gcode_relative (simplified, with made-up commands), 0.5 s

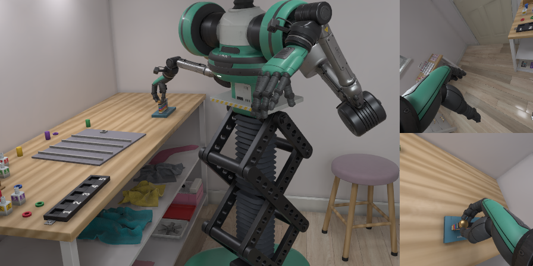R -90 -729 86, 0 0 -100, 16 -99 0, 17, tips 14 31 124, 24 64 125, 6 63 124, -10 41 58, -22 40 53. L 321 405 333, 0 0 -100, -100 0 0, 96, tips 15 12 123, 21 -106 124, 4 -106 125, -13 -107 122, -28 -104 102. Base. Camera 1012 1027 576, -58 -75 -31, -79 62 -4

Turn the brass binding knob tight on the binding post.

T1 G91 G1 X0.3 Y-0.5 Z1.0 A-0.3 B0.0 C-25.9 S2.2
T1 M100 (ring) 0.1 1.4 -1.0
T1 M100 (little) -0.6 1.7 -1.5
